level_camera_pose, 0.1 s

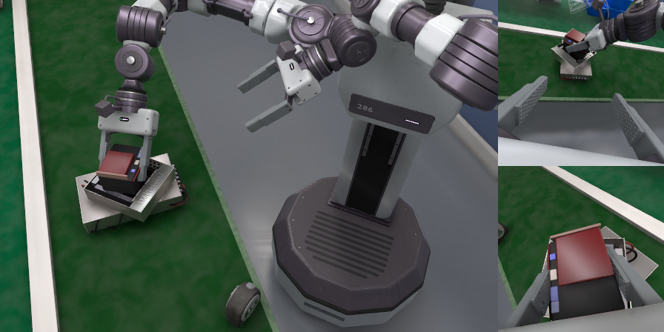R -255 718 581, -12 67 -73, -99 0 17, 71. L 3 600 663, -81 57 -12, -14 0 99, 104. Camera 822, 0 76 65, 100 0 0
R436680395488567427401500517071 L501650416419557488486500599104

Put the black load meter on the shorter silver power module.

R436680395488567427401500517096
